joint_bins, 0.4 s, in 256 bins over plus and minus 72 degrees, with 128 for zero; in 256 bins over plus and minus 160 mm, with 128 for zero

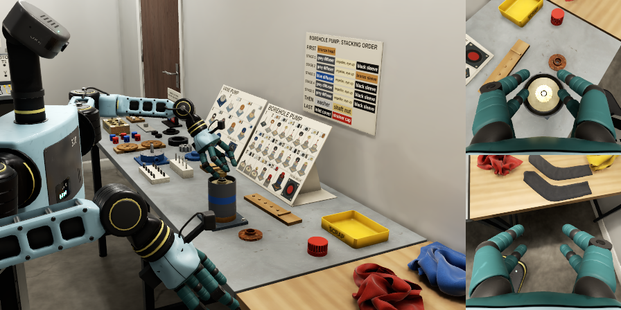R joints 83 96 -75 127 -93 57 -76, 476 -329 240, 60 22 -77, 34 -94 0, 56, tips 19 -36 131, 19 36 131, -19 36 131, -19 -36 131. L joints 91 113 -94 112 -71 51 -123, 422 479 178, 59 -26 -76, -40 -91 0, 40, tips 19 28 131, 19 -28 131, -19 -32 132, -19 33 132. Torso joints 699. Base. Camera 549 -1050 708, -6 95 -30, 100 7 0

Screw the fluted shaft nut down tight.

128 128 128 128 128 128 128 130 128 128 128 128 128 128 128 128 128 128 128 128 125 126 133 130 120 132 141 44 128 120 128 128 136 128 128 138 128 128 118 128 128 128 128 128
